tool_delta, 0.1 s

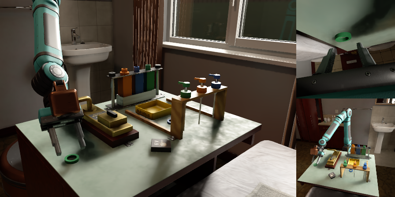R -202 347 602, 40 65 -65, 85 0 53, 53. Camera 386, 0 33 95, 100 -1 0

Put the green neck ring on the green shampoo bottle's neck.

R500501500
